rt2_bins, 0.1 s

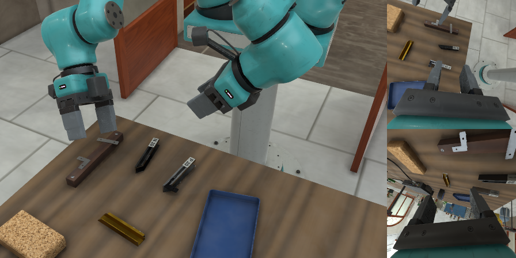R 861 -114 121, 45 42 -79, -89 19 -41, 72. L 778 79 189, -1 -71 -70, -100 1 1, 40. Camera 1355 298 625, -72 -30 -63, -38 92 0

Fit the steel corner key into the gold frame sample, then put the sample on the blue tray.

0 135 133 124 138 130 116 60 130 123 125 122 119 120 147
